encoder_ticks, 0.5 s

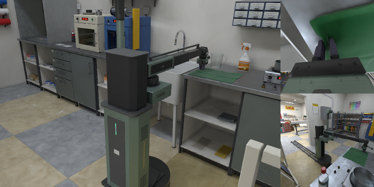R joints 1 232 237 0 -87 0, 928 -10 895, 5 0 -100, -2 -100 0, 17. Torso joints 607. Base. Camera -1202 -900 1485, 74 57 -36, 62 -79 1
2056,232,237,2050,1058,2053,17,607,0,0,2048

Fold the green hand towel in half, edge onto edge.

2057,232,236,2047,1064,2052,9,607,0,0,2048
